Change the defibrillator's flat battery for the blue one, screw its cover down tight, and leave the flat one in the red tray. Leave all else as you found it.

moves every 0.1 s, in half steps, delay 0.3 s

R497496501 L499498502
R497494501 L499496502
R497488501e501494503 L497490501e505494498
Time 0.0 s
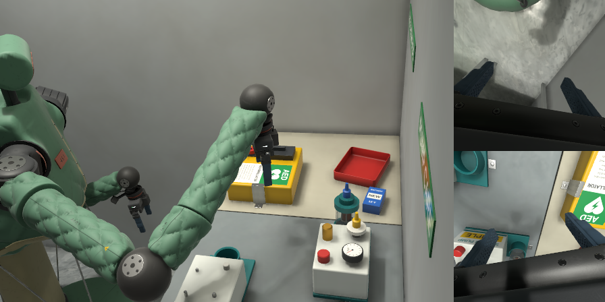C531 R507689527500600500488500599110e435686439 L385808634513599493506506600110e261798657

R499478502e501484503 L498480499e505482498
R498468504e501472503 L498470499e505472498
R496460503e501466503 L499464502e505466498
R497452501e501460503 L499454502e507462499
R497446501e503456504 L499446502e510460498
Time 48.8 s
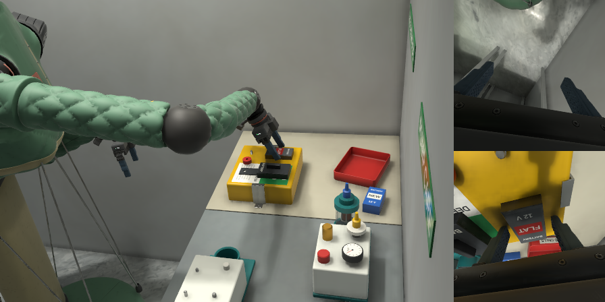C531 R523721601543590488527500596068e462630495 L385741634513599493506506600110e261731657

R498496499500500500460
R498496499500500500460
R497498501500500500460
R497496501500500500490
R497480501500500500490
R498456499500500500490
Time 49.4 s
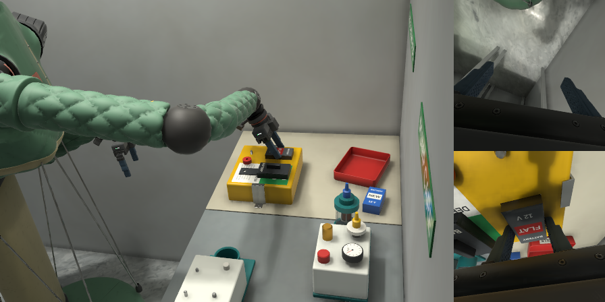C531 R523721601543590488527500596050e462630495 L385741634513599493506506600110e261731657

R507436499
R520428496500498500500
R547452494500492500500
R576484489500488500500
R595510486500486500500
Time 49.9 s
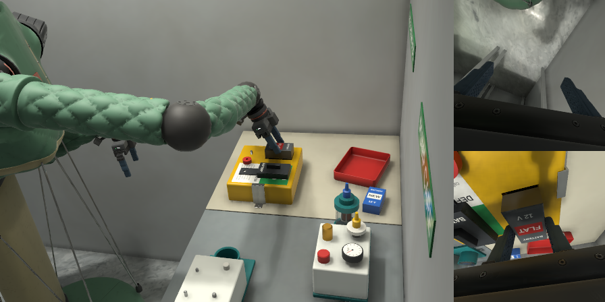C531 R524712601542590488527500596049e463624493 L385741634513599493506506600110e261731657

R600518485500484500500
R600518485500484500500
R601516484501484498500
R596516484501484498500
R594516485501484498500
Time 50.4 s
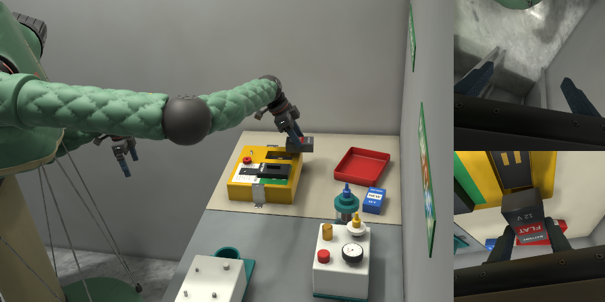C531 R546712598542590493515500599049e464625497 L385741634513599493506506600110e261731657

R598518485499484497500
R600518485499484497500
R595516487499484497500
R586516486501486498500
R565514489501490498500
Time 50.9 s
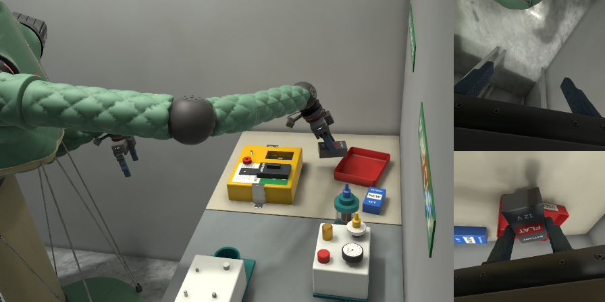C531 R572717594543590499501500600049e465631509 L385741634513599493506506600110e261731657

R539512492499492497500
R514506498499496497500
R503500499
hold
hold
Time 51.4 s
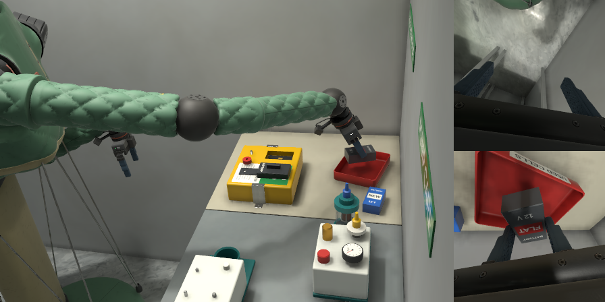C531 R590722592544590504491500600049e465636521 L385741634513599493506506600110e261731657

R496506498
R496518498
R498534499
R498542499
R496536500
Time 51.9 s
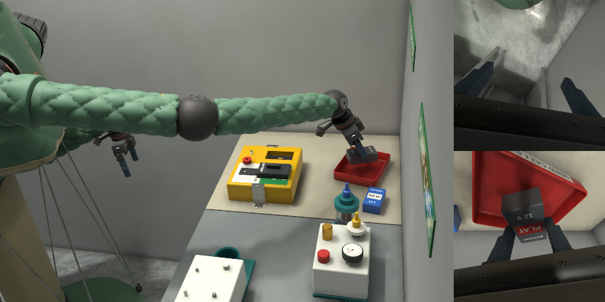C531 R590724592544590504491500600049e465638522 L385741634513599493506506600110e261731657

R496520500
R496506498
hold
hold
hold
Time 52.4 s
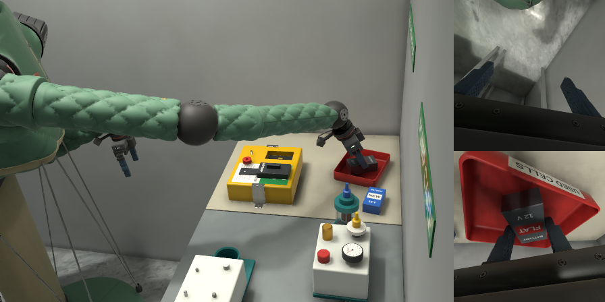C531 R590733592544590504491500600050e464642526 L385741634513599493506506600110e261731657

R496500498500500500531
hold
hold
R497496501
R497492501
